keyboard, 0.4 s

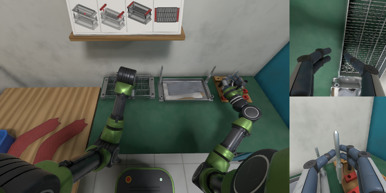R 495 534 503, 36 0 93, 93 0 -36, 6, tips 0 -12 145, 12 11 146, -12 11 146. L -79 637 468, 0 100 0, 0 0 100, 33, tips 0 26 146, 12 -24 146, -12 -25 147. Base. Head 0 55. Camera 1518, 0 82 57, 100 0 0

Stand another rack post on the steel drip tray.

R> a38 f13 s17 q2 x6
